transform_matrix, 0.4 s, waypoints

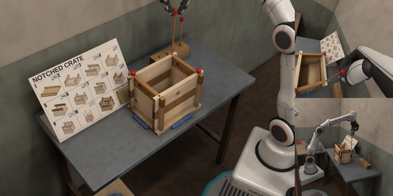R 615 -135 1234, 3 0 -100, 86 50 2, 10, tips 22 51 176, 34 83 178, 9 82 178, -14 60 80, -31 59 72. Base. Camera 133 920 1925, 35 -60 -72, -87 -50 0
matrix: -0.502 0.864 0.027 0.615 0.865 0.502 -0.002 -0.135 -0.016 0.022 -1.000 1.234; gripper: 0.010; thumb: 0.022 0.051 0.176; index: 0.034 0.083 0.178; middle: 0.009 0.082 0.178; ring: -0.014 0.060 0.080; little: -0.031 0.059 0.072
base: 0.000 0.000 0.000

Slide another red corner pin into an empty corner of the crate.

matrix: -0.502 0.864 0.028 0.615 0.865 0.502 -0.003 -0.134 -0.016 0.023 -1.000 1.225; gripper: 0.000; thumb: 0.023 0.060 0.174; index: 0.033 0.078 0.177; middle: 0.009 0.078 0.176; ring: -0.015 0.060 0.079; little: -0.030 0.059 0.072
